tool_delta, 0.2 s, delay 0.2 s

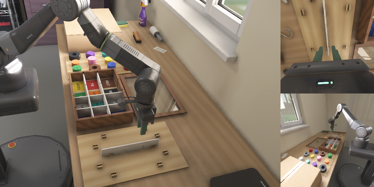R 61 717 688, -1 100 0, -30 0 95, 30. Base. Camera 853, 5 62 78, 100 -8 0

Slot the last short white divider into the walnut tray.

R506501508 B500500500
